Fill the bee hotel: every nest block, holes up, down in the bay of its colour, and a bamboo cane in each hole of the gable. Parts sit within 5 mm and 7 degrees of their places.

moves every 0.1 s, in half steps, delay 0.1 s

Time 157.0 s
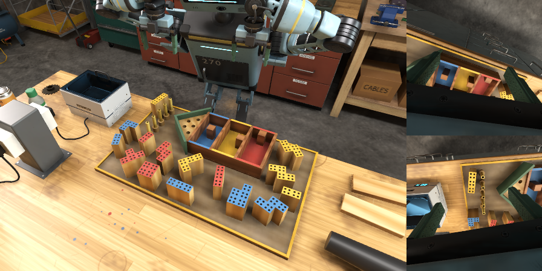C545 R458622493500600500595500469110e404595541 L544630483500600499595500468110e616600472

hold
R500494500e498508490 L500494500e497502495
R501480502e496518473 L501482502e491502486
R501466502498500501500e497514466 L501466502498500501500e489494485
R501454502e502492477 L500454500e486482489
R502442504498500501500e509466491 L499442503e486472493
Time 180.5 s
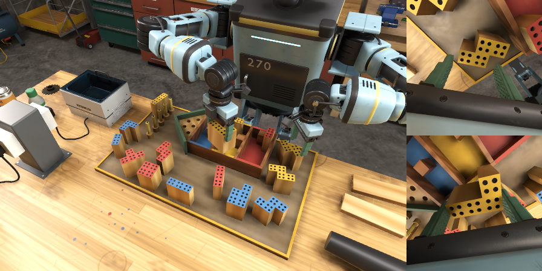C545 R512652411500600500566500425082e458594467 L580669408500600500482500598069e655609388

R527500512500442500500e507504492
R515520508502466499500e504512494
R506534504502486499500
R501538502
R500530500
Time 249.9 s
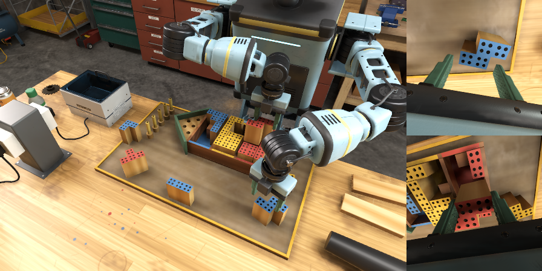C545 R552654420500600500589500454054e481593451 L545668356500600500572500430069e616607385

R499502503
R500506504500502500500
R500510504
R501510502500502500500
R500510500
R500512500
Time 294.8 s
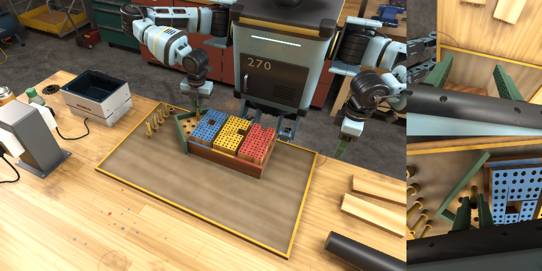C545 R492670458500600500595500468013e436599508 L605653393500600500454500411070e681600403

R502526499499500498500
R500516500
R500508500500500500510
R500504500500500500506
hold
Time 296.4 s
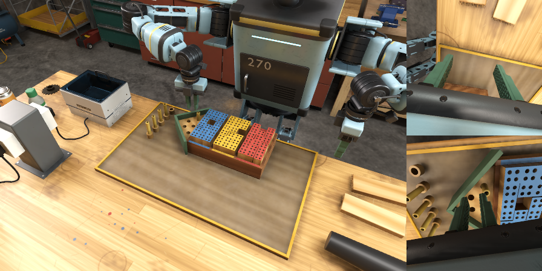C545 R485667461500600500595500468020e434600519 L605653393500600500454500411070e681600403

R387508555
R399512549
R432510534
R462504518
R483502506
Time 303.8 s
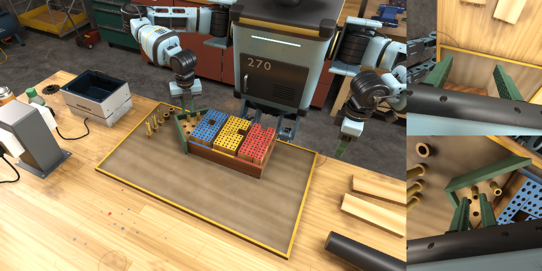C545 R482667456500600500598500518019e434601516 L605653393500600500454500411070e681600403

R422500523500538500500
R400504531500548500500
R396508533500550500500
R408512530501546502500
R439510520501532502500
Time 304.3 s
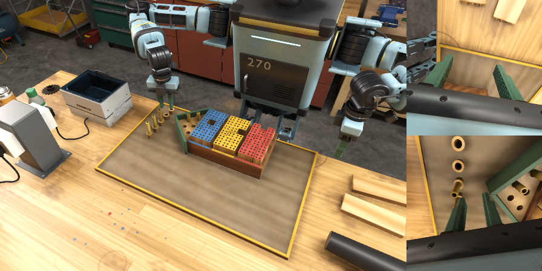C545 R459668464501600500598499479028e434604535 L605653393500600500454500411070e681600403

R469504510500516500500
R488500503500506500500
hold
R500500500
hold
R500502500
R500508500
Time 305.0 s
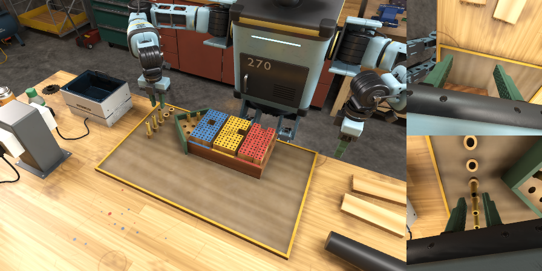C545 R452669466500600500595500468028e435606541 L605653393500600500454500411070e681600403

R500516500
R500528500
R500536500
R500534500
R500524500500500500495
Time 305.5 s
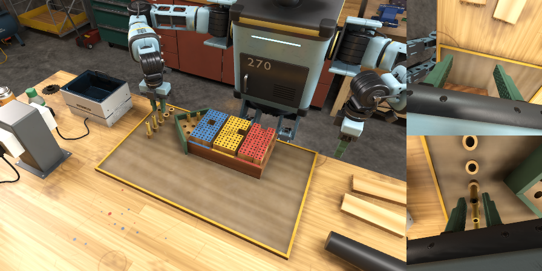C545 R452675466500600500595500468028e435607540 L605653393500600500454500411070e681600403

R500514500
R500508500
hold
hold
R500500500500500500477
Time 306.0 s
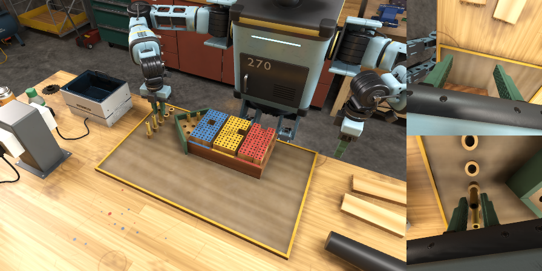C545 R452678466500600500595500468023e435608540 L605653393500600500454500411070e681600403

hold
hold
hold
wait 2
R500486500
R500468500
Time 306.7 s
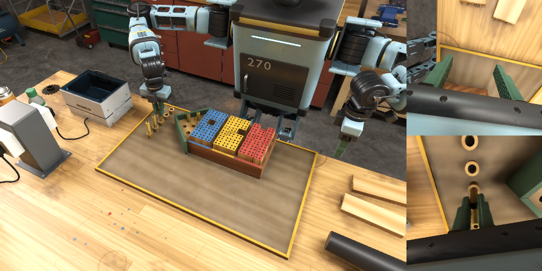C545 R452678466500600500595500468013e435608540 L605653393500600500454500411070e681600403

R498436501e503480505
R500408500
R503400497
R511416495503500501500
R537446481
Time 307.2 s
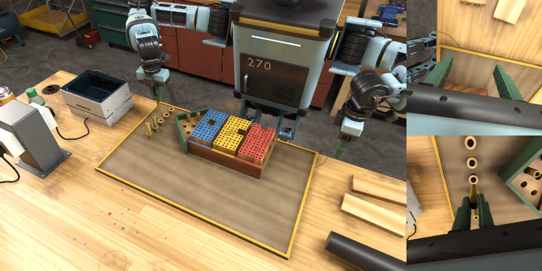C545 R453658466500600499595500468013e435604542 L605653393500600500454500411070e681600403

R566476467
R594494454e494468417
R607500446e499464399
R610500447e507466391
R599500452e516470396
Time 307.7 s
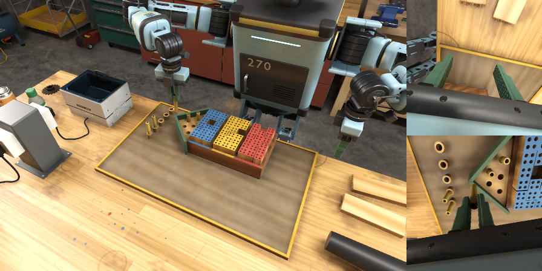C545 R474652455499600501595501468013e434596523 L605653393500600500454500411070e681600403

R569504468e515480427
R538508482
R515528493
R504550498
R500550500
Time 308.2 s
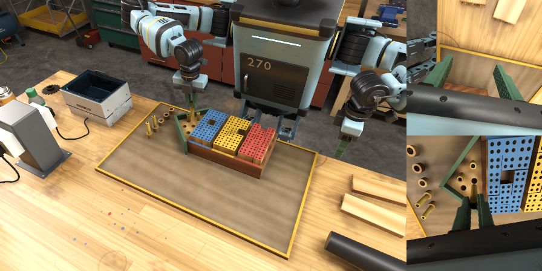C545 R488657449500600500595500468013e437592506 L605653393500600500454500411070e681600403

R500538500
R500520500
hold
hold
hold
R500504500
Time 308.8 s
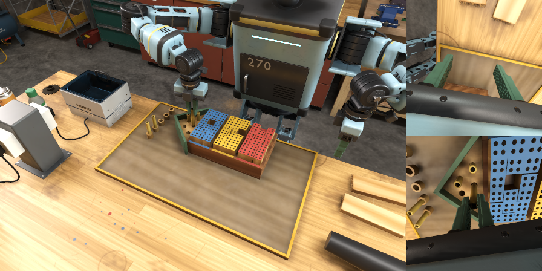C545 R488664449500600500595500468013e437596505 L605653393500600500454500411070e681600403

R500508500
R500510500
R500510500
R500512500
hold
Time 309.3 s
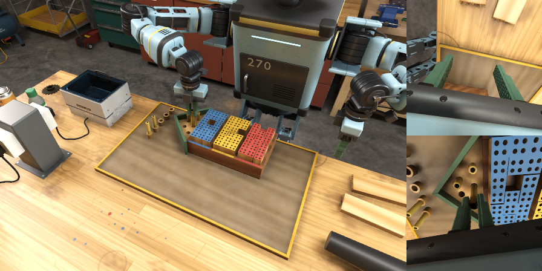C545 R488665449500600500595500468013e437597505 L605653393500600500454500411070e681600403

hold
hold
R500506500
R500516500
R500528500
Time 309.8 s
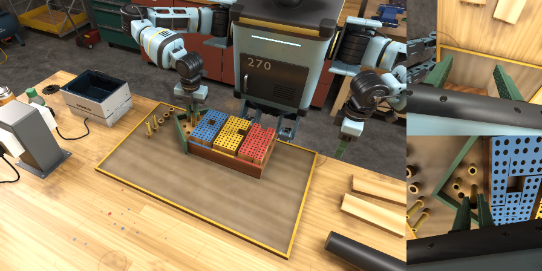C545 R488667449500600500595500468013e437598505 L605653393500600500454500411070e681600403

R500536500e499510494
R501534502
R500526500
R502516499
R500510500500500500510
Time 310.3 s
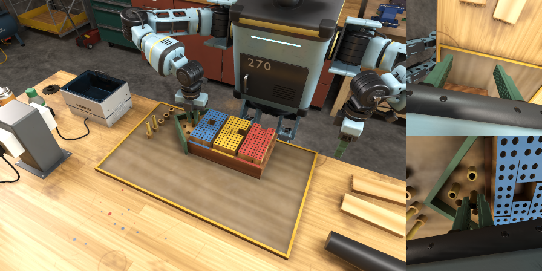C545 R488675448500600500595500468013e436601503 L605653393500600500454500411070e681600403

R500504500500500500506
hold
hold
hold
hold
R501488502
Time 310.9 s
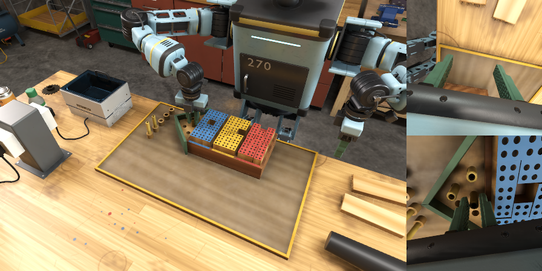C545 R488676448500600500595500468019e437602503 L605653393500600500454500411070e681600403

R501474502
R500460500
R496454500
R483466501500502500500
R468486506500506500509
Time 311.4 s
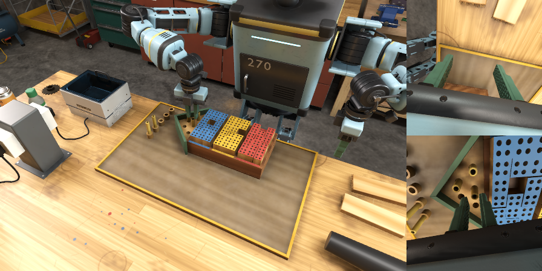C545 R487667449500600500595500468019e436599505 L605653393500600500454500411070e681600403

R437496512500512500500
R408500516500518500500e490508573
R390502520500522500500e490510584
R385504523500522500500e495514579
R391510522500520500500e499516564
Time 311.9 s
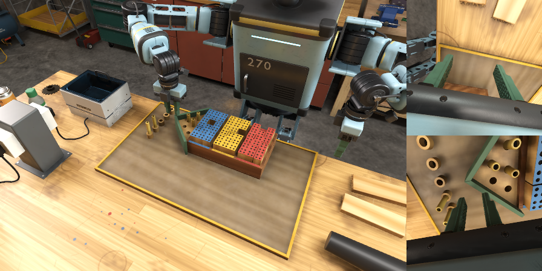C545 R465667453500600500589500454028e434600520 L605653393500600500454500411070e681600403

R408510516500516500500
R439510511501512502500
R468504506
hold
R498500501
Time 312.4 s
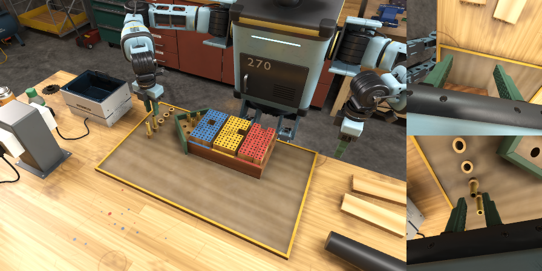C545 R447669457500600500584500445028e434603532 L605653393500600500454500411070e681600403

hold
hold
R500508500500502500500
R500518500
R500528500
R500534500
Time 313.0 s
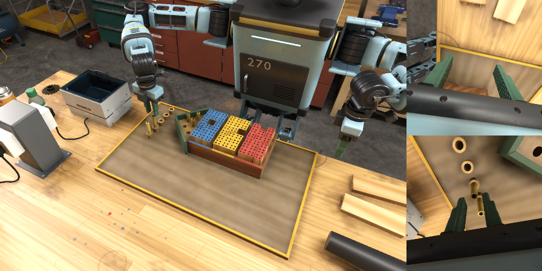C545 R447670457500600500583500444028e434604532 L605653393500600500454500411070e681600403

R500532500
R500526500500500500495
R500516500
R500508500
hold
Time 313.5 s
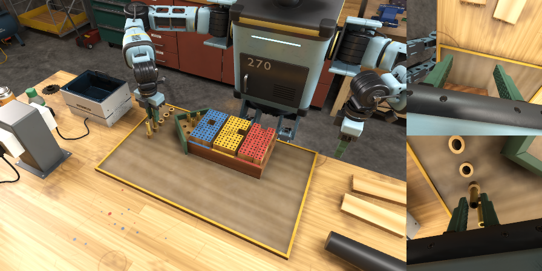C545 R447678457500600500583500444023e434605531 L605653393500600500454500411070e681600403

hold
R500500500500500500477
hold
hold
hold
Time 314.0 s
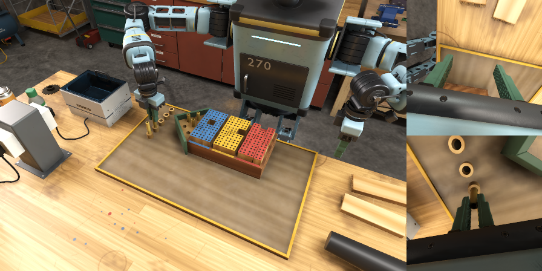C545 R447678457500600500583500444013e434606531 L605653393500600500454500411070e681600403

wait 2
R500488500
R500472500
R500442500
R500416500
R502404499
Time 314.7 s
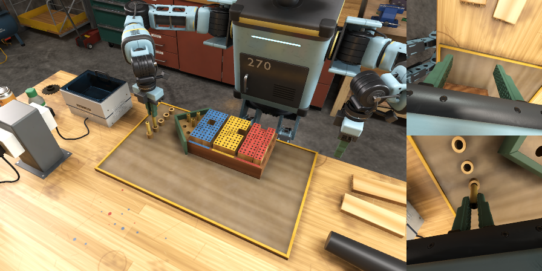C545 R447669457500600500583500444013e434604532 L605653393500600500454500411070e681600403

R507412497500504500500e503468501
R529440491500514500500e502470486
R555468486502526499500
R583488479502540499500
R602498473500550500500
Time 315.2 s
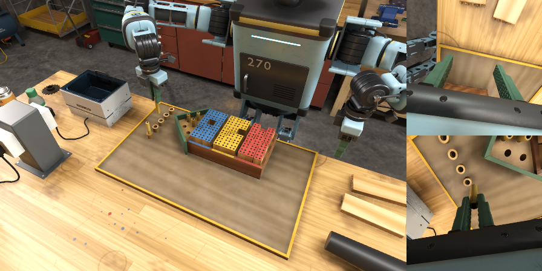C545 R456652454500600500574500433013e434598530 L605653393500600500454500411070e681600403

R603500474500550500500
R591500478500544500500e507478435
R559504486499530498500e509482454
R528510494501514497500
R510530498499506498500
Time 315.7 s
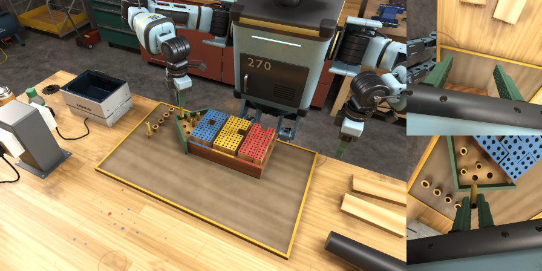C545 R478653449500600500546500411013e436592513 L605653393500600500454500411070e681600403

R502552499
R500550500
R500534500
R500516500
hold
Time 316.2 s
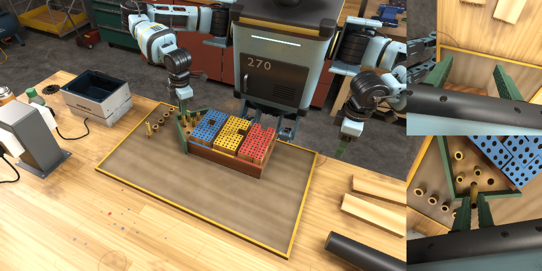C545 R479663448500600500544500410013e435596511 L605653393500600500454500411070e681600403

hold
R500502500
R500506500
R501510502
R501510502
R501510502
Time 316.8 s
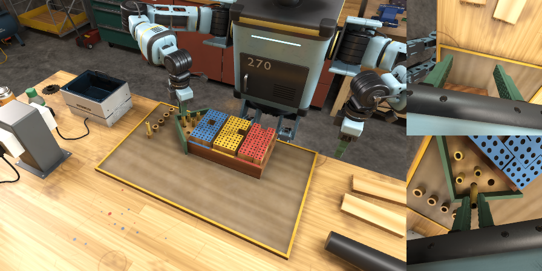C545 R479664448500600500544500410013e435597511 L605653393500600500454500411070e681600403

R500512500
R500508500
hold
hold
R500508500
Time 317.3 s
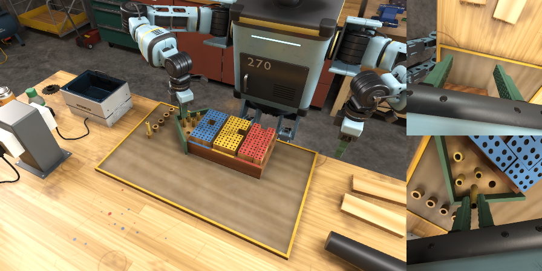C545 R479666449500600500544500410013e435598511 L605653393500600500454500411070e681600403

R500516500
R500528500
R500536500e499508494
R500534500
R500526500
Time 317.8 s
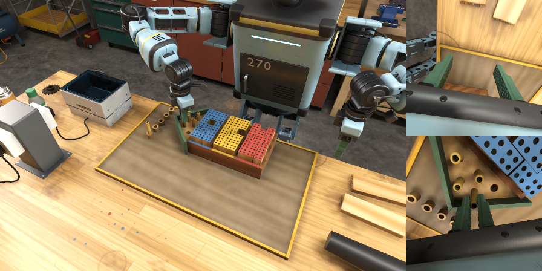C545 R479673449500600500544500410013e435600510 L605653393500600500454500411070e681600403

R500516500
R500508500500500500510
R500502500500500500507
hold
hold
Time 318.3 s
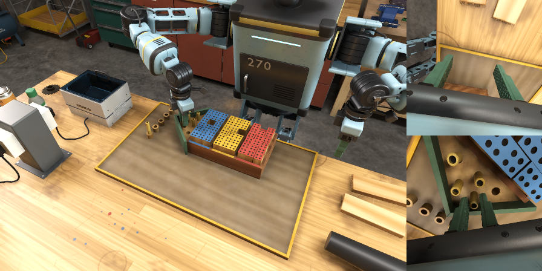C545 R479676449500600500544500410020e435601509 L605653393500600500454500411070e681600403

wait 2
R500488500
R500472500
R497458499
R491454500
R469468499
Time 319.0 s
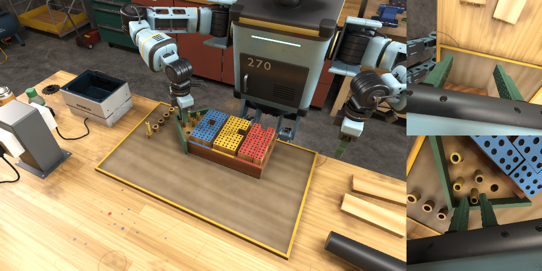C545 R478671449500600500544500410020e435599510 L605653393500600500454500411070e681600403

R439490497500500500509
R405500495e495504542
R385502494
R382508493
R396512495
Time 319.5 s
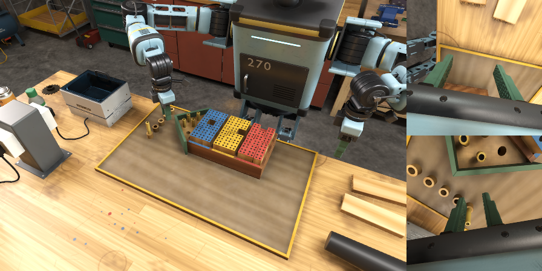C545 R459667448500600500544500410029e434599520 L605653393500600500454500411070e681600403

R428510498
R462504498
R486502498
hold
R500500500
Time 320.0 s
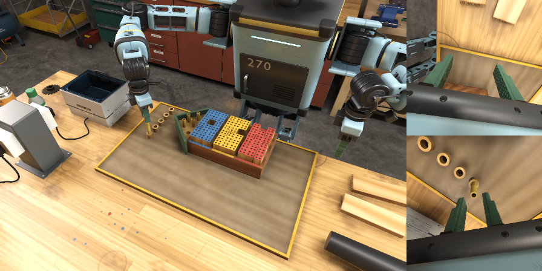C545 R443668447500600500544500410029e434602523 L605653393500600500454500411070e681600403

hold
R500502500
R502508499
R503516501
R501528502
R500536500
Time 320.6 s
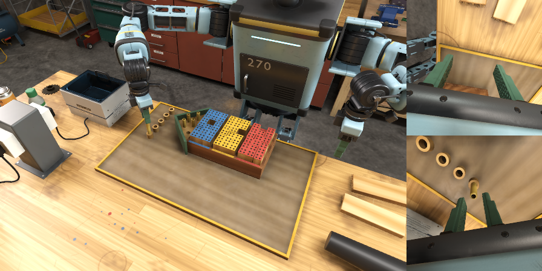C545 R443670447500600500544500410029e434602523 L605653393500600500454500411070e681600403

R500534500
R500526500500500500494e500500496
R500514500
R499506498
hold
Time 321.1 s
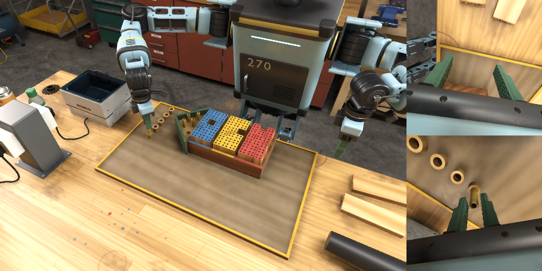C545 R443678447500600500544500410023e434604522 L605653393500600500454500411070e681600403

hold
R500500500500500500477
hold
hold
hold
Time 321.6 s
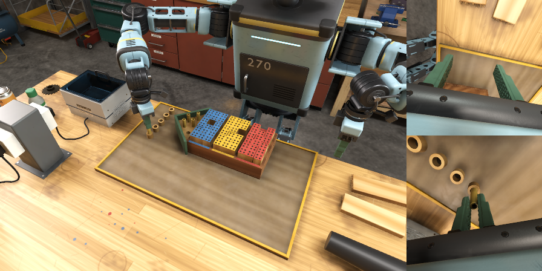C545 R443678447500600500544500410013e434604521 L605653393500600500454500411070e681600403

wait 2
R500486500
R500468500
R500434500
R500408500
R504400498
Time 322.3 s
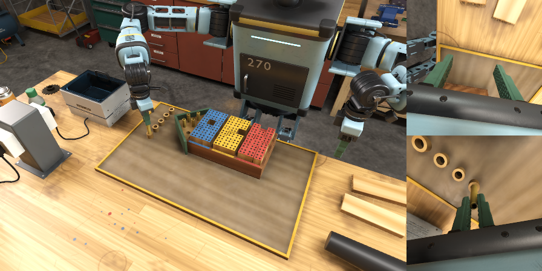C545 R443671447500600500544500410013e434602523 L605653393500600500454500411070e681600403

R514414498
R544446491e504474485
R577478484e505478467
R605496480e507476453
R621500477
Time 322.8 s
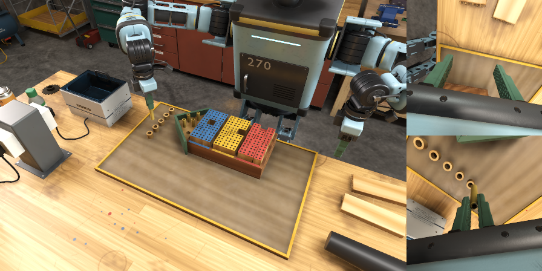C545 R452652446500600500544500410013e435595521 L605653393500600500454500411070e681600403

R621498477
R607502479
R577502484
R542506491
R519528498e502504486
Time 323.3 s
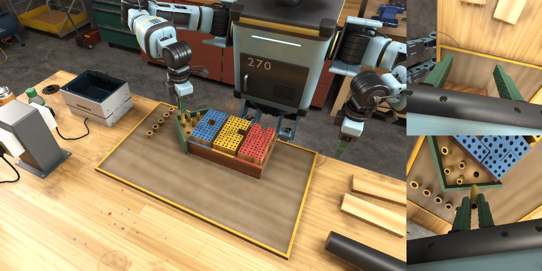C545 R480652440499600500544500410013e438591504 L605653393500600500454500411070e681600403

R504550500e498514492
R500550500
R500538500
R500520500
hold
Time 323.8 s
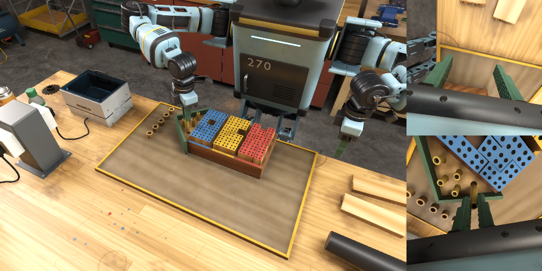C545 R483662439500600500544500410013e438594501 L605653393500600500454500411070e681600403

R500500500
hold
hold
R500504500
R501510502
R501512502
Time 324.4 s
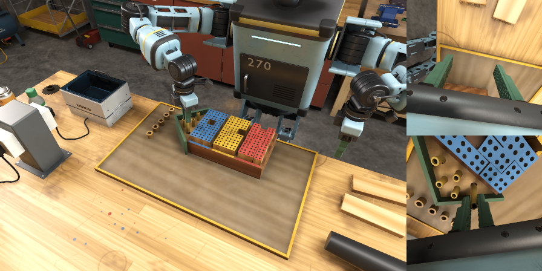C545 R483664439500600500544500410013e438595501 L605653393500600500454500411070e681600403

R500512500
R500510500
R500506500
R500502500
hold
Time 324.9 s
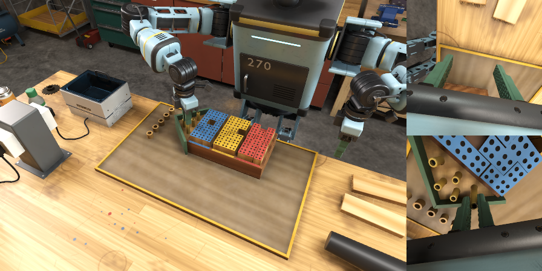C545 R483667439500600500544500410013e438596500 L605653393500600500454500411070e681600403

hold
R500508500
R500516500
R500528500
R500536500
R500534500
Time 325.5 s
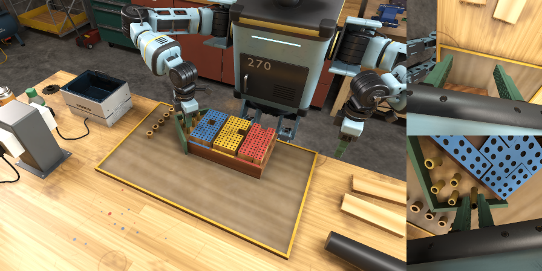C545 R483671439500600500544500410013e438598500 L605653393500600500454500411070e681600403

R500526500
R500516500
R500508500500500500510
R500504500500500500506
hold
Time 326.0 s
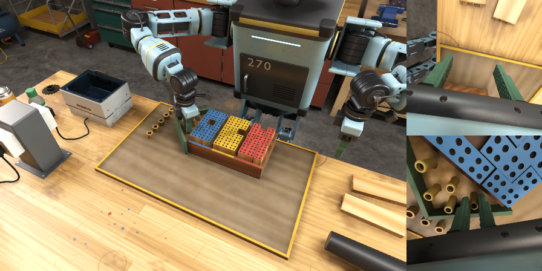C545 R483676439500600500544500410022e438601499 L605653393500600500454500411070e681600403

hold
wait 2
R500484500
R500464500e501478506
R499432503e500464515
R493408510e499458527
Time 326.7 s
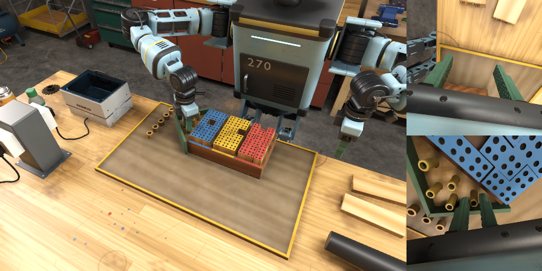C545 R483673439500600500544500410019e438599499 L605653393500600500454500411070e681600403

R480408533e492466554
R466430560502500499540e485482582
R456462580502500499540
R452486586500500500540
R464498565500500500534
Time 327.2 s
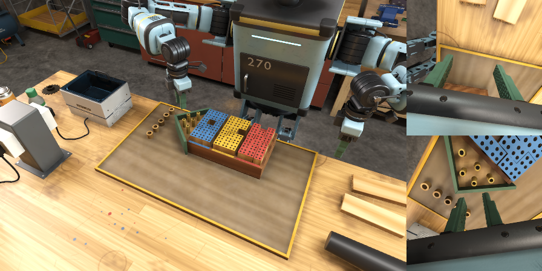C545 R476653451500600500544500410036e435593516 L605653393500600500454500411070e681600403

R479500536
R492502515
hold
hold
hold
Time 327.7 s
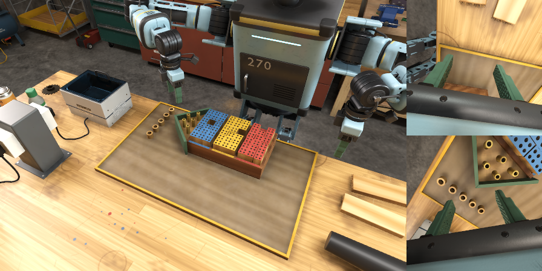C545 R471653461500600500544500410070e434597529 L605653393500600500454500411070e681600403

hold
hold
hold
hold
hold
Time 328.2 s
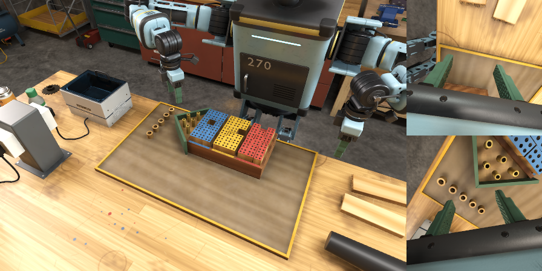C545 R471653461500600500544500410070e434596529 L605653393500600500454500411070e681600403

hold
hold
hold
hold
hold
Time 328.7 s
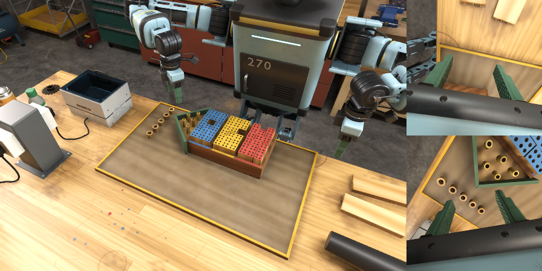C545 R471653461500600500544500410070e434596529 L605653393500600500454500411070e681600403

done
